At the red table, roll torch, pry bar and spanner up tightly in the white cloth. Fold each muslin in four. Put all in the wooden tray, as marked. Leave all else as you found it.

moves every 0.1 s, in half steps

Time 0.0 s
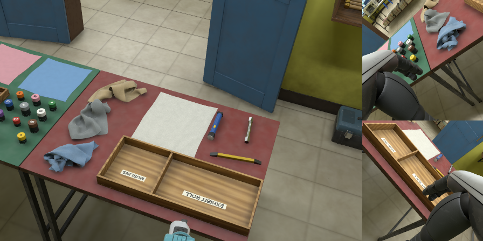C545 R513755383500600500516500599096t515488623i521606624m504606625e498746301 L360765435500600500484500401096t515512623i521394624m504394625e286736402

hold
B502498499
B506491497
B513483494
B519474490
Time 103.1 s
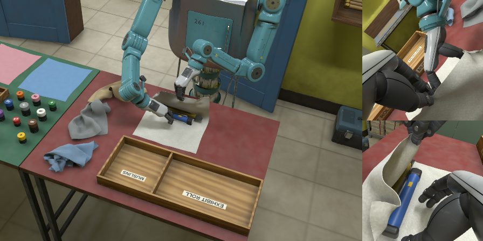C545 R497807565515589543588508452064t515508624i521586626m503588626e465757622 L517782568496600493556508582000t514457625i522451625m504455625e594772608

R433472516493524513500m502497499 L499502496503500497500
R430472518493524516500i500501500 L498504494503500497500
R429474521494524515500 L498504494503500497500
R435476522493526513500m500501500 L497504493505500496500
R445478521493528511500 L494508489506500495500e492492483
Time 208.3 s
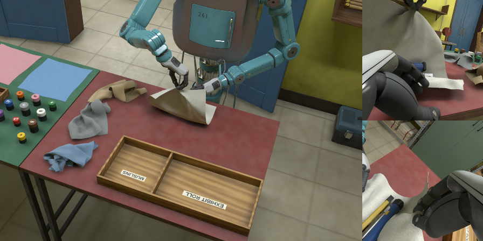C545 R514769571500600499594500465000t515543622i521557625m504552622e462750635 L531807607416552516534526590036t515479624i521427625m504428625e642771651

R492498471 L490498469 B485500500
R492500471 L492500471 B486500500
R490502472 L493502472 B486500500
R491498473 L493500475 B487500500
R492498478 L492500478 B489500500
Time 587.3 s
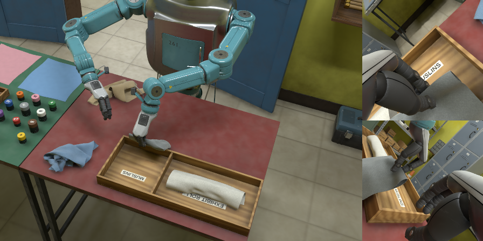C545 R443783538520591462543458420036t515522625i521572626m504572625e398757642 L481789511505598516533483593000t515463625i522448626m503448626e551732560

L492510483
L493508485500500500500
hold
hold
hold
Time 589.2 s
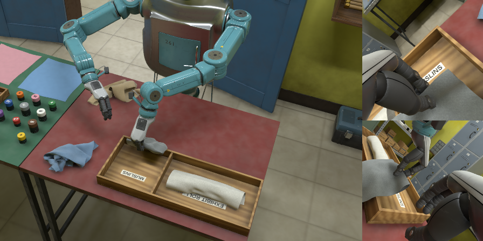C545 R443783538520591462543457420036t515522625i521572626m504572625e395759641 L480791508506598517533482593000t515463625i522448626m503448626e547733561

R527500491 L528500493 B500489498
R528500490 L530500489 B500487498
R531500488500498500500 L531502488500498500500 B500486498
R532500489 L532500489 B500486498
R534500488 L537500488 B499486497
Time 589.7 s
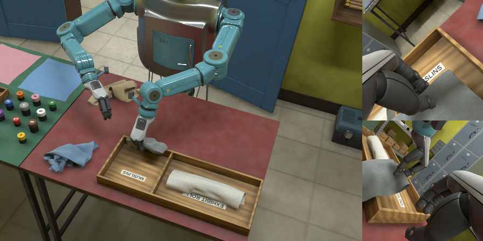C545 R443783538520591463543457420036t515522625i521572626m504572625e392761639 L479791508506598517533482593000t515463625i522448626m503448626e547733561

R534500485 L538500487 B499485497
R536500487500498500500 L537500488 B500484497
R537500485 L538500487500498500500 B500484497
R539500484e517502473 L538502487 B499484497
R540498486 L540500489 B499484497
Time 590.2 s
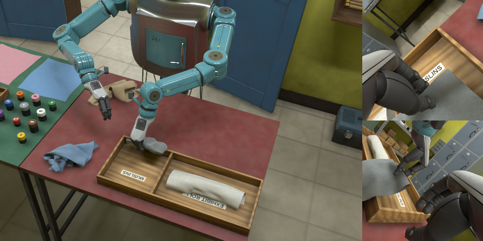C545 R443783538520591463543458420036t515522625i521572626m504572625e388763637 L480791508506598517533482593000t515463625i522448626m503448626e547733561

R538500487500498500500 L540498489 B500484497
R537502485 L540500486500498500500 B500484497
R537500485 L538500487 B499484498
R536498487 L537500488 B499484498
R534500488 L537500488 B500485497
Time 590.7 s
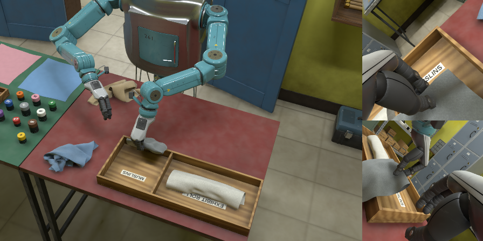C545 R443783538520591463543458420036t515522625i521572626m504572625e384764635 L480791508506599516533483593000t515463625i522448626m503448626e546734563

R533502486500498500500 L534502488 B500486497
R533500486 L532500489502498499500 B500486498
R530498489 L531500490 B499487498
R527500491 L528500490 B499488498
R527500491 L527500491 B500489498
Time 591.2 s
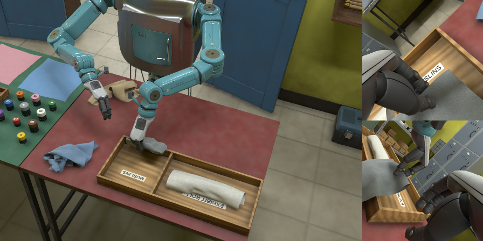C545 R443783539520591463543458420036t515522625i521572626m504572625e382765633 L479791508506598517533482593000t515463625i522448626m503448626e544734565

R524500491 L525500493 B500490498
R519500492500498500500 L521500494 B500492498
R518500493 L518500493498498501500 B500493499
R515500493 L516500495e512492498 B500494499
R509500495 L512500496 B500495499
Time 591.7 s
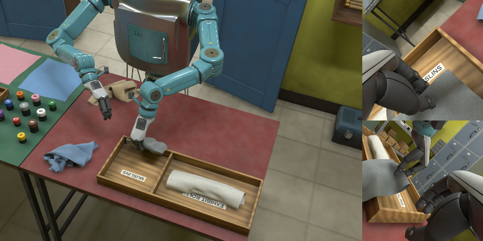C545 R443783538520591463543458420036t515522625i521572626m504572625e381766632 L480791508506598516533483593000t515463625i522448626m503448626e543734566

R509498498 L507498497 B500496499
hold
hold
hold
hold
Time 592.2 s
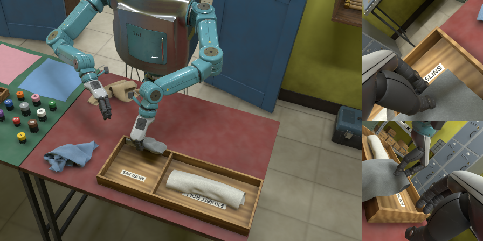C545 R443783538520591463543458420036t515522625i521572626m504572625e381766632 L479791508506599516533483593000t515463625i522448626m503448626e543733567

L500500500
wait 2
L499504496498500501500
L497508490496500501500
L494510487494500502500
L493512485490500503500
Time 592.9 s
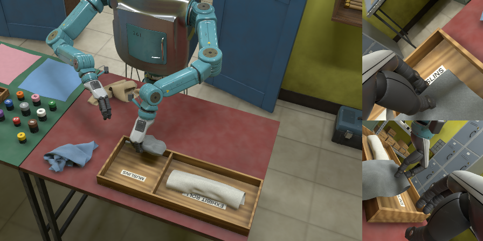C545 R443783538520591463543458420036t515522625i521572626m504572625e381766632 L478793505504599513533486593000t515463625i522448626m503448626e542734567

L492514483490500503500
L492516481490500503500
L492514481490500503500
L495514481488500504500
L493516482488502504500
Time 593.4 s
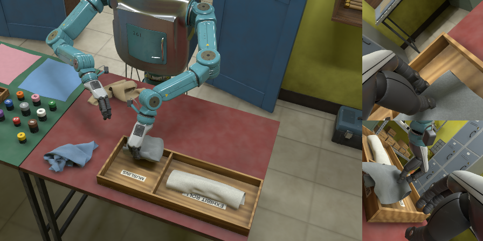C545 R443783538520591463543458420036t515522625i521572626m504572625e381766632 L476797500501600503533497594000t515463625i522448626m503448626e541737567

L493516482490500503500
L492514481490500503500
L492514481490500503500
L493514482491500505500
L493512482491500505500
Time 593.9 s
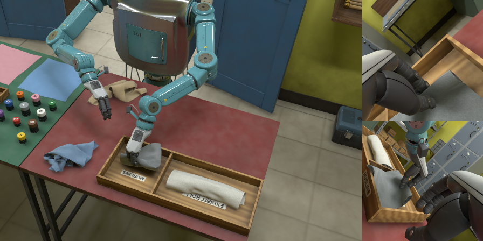C545 R443783538520591463543458420036t515522625i521572626m504572625e381766632 L474800495498600495533506594000t515463625i522448626m503448626e539740567

L493512482490500503500
L493512482491500502500
L495512484491500502500
L495510484493500503500
L495510484493500503500
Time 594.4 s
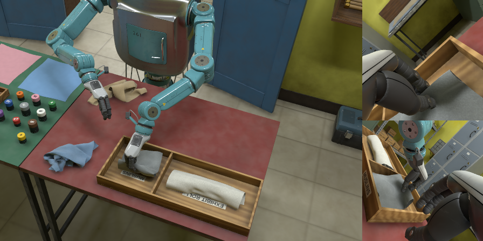C545 R443783538520591463543458420036t515522625i521572626m504572625e381766632 L473803490495599487533514593000t515463625i522448626m503448626e536743568

L493510482490500503500
L493512482490500503500
L495512484493500503500
L494510487494500502500
L496510488
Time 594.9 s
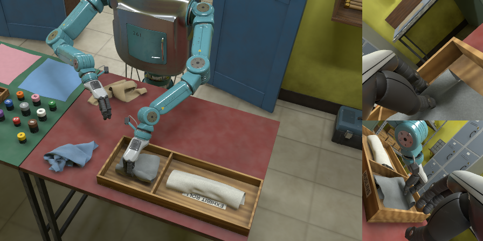C545 R443783538520591463543458420036t515522625i521572626m504572625e381766632 L471806486493598480533521592000t515463625i522448626m503448626e532746568

L496510488
L496512488
L497514490
L498512488
L498512491
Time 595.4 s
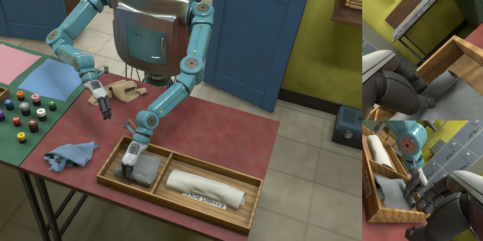C545 R443783539520591463543458420036t515522625i521572626m504572625e381766632 L470808483493598480533521592000t515462625i522446627m503447627e526748569

L498510494
L499508496m502509495
hold
hold
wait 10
L498502501t502480493i498516494m501509495
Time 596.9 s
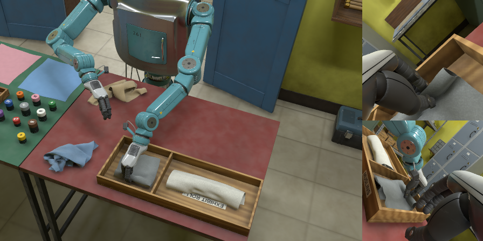C545 R443783539520591463543458420036t515522625i521572626m504572625e381766632 L470809482493598480533521592000t515462625i522446627m504446627e524749570

Lt501487496i498510496m500505496
L500500503t500499499i499499499m500498498
L501498504i499496500m500500498
L503496503t499503499i500492499m500494499
L501494504t500499499i500494498m500499499
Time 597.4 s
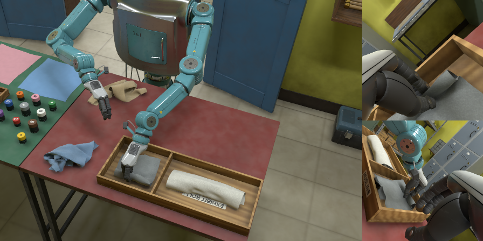C545 R443783538520591463543458420036t515522625i521572626m504572625e381766632 L470808483493598480533521592003t515463625i521445627m504444625e526748569

L501492504t500505500i500489499m500494500
L501490504t500502500i500497500m500499500
L501486504t500506500i500496500m500495500
L503482503t500503500m500497500e516484495
L501478502498500501500t500504500i500497500m500496500e516482495
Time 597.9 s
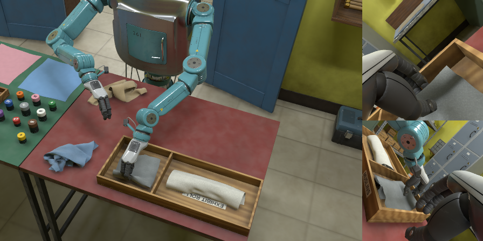C545 R443783538520591463543458420036t515522625i521572626m504572625e381766632 L470805484493598480533521592015t515468624i521438625m504438625e529746568

L500476503e516484497
L501472504498500501500t500503500m500498500e517484496
L501470504498500501500i500498500m500498500
L506474508497500500500t500502500
L510472512498502501500t500502500i500497500m500498500
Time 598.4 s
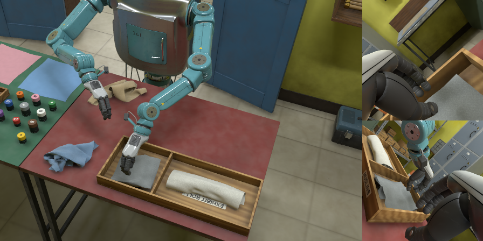C545 R443783538520591463543458420036t515522625i521572626m504572625e381766632 L471798485492597478533523592022t515471624i521435625m504435625e534742567

L520470525498506501500t500502500i500498500
L527472537500510500500t500503500i500498500m500497500
L534472545502512499500m500498500
L535470549504514499500t500503500i500498500m500497500
L537470552504514499500
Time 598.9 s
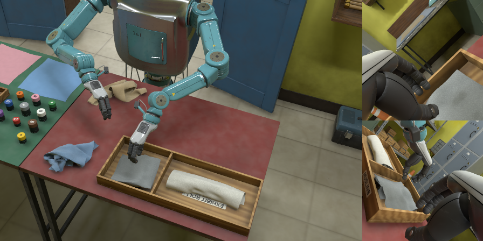C545 R443783538520591463543458420036t515522625i521572626m504572625e381766632 L478790495491597479540523588028t515475624i521432625m504431625e552738568

L539470551503514500500t500502500i500497500m500498500e568476514
L539470551502514499500i500498500e566474518
L537472552503512497500t500502500i500497500m500498500
L537474550504512499500
L535474546503514500500t500502500m500498500
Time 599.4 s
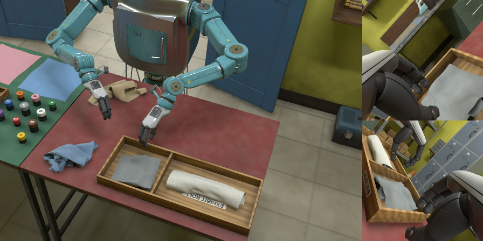C545 R443783538520591463543458420036t515522625i521572626m504572625e381766632 L488783508489598481550522584034t515477624i521428625m504429625e569732573

L530476540503512500500
L522482531502508499500
L512490518502504499500
hold
hold
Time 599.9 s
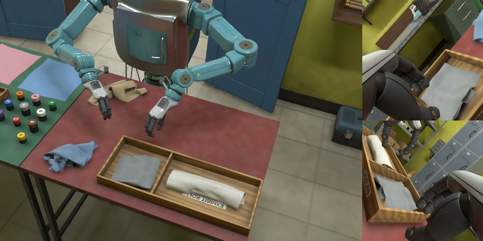C545 R443783538520591463543458420036t515522625i521572626m504572625e381766632 L493779515488598483556521580036t514478624i521428625m504427625e577731577

hold
L497504497499506498500t501501500i500499500
L496508495497514497500t501502500i500498500m500498500
L495512494496524495500
L493514495498530494500t500503500i500498500m500498500
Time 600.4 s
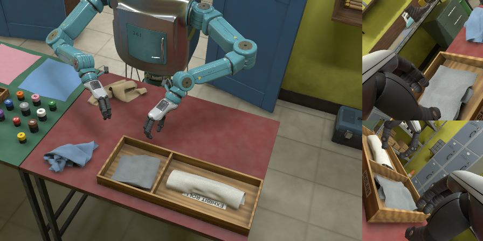C545 R443783538520591463543458420036t515522625i521572626m504572625e381766632 L492781514489598482566521572039t515480624i521426625m504426625e576731577

L492516493497532493500
L494516492495532494500t500503500i500498500m500498500e491494495
L494518492495532494500
L494516492495532494500t500502500i500498500m500497500
L492518493494532492500t500502500i500498500m500498500
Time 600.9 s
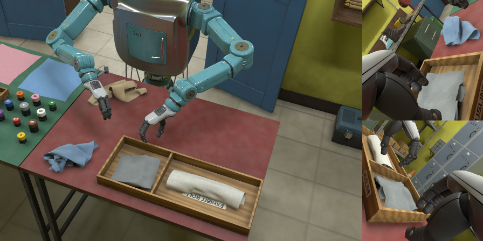C545 R443783538520591463543458420036t515522625i521572626m504572625e381766632 L490785512489598482585518549045t515483624i521423625m504423625e573731575

L494516492494532492500t500503500i500497500m500498500
L494516492494532492500t500502500i500498500
L494518492495534494500t500502500i500498500m500498500
L494518492495534494500
L491516492494532492500t500502500i500498500m500497500
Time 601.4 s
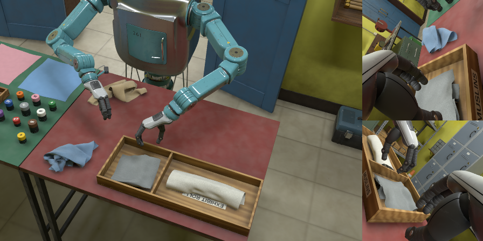C545 R443783538520591463543458420036t515522625i521572626m504572625e381766632 L488789510490597480597514521050t515486624i521421625m504420625e568736573

L491516492494532492500t500502500m500498500
L494516492495532494500t500502500i500498500m500498500
L494516492495532494500t500502500i500498500
L492516493494534492500t500503500i500498500m500498500
L492518493494534492500i500498500
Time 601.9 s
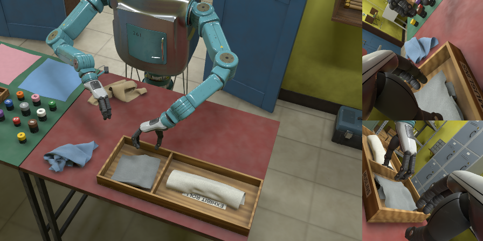C545 R443783538520591463543458420036t515522625i521572626m504572625e381766632 L486794508490597478599508490056t515489624i521418625m504418625e558741570

L494518492494532492500i500498500m500498500
L494518492495532494500t500502500i500498500m500498500
L493518495495530494500
L495520497496520495500
L497522497497510497500
